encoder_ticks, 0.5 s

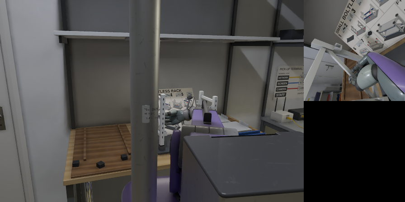R joints 20 82 88 75 -84 16, 653 25 182, -16 99 1, 88 15 -45, 5, tips 16 38 122, 22 59 122, 4 57 123, -13 54 119, -27 66 108. Torso joints 693. Base. Camera -423 207 544, 96 -13 -25, -13 -99 1
2273,2985,88,2906,1098,2229,5,16,38,122,22,59,122,4,57,123,-13,54,119,-27,66,108,693,0,0,2048

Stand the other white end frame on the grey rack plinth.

2274,2976,90,2906,1099,2220,0,16,59,112,21,47,118,5,51,120,-12,50,117,-27,66,108,693,0,0,2048
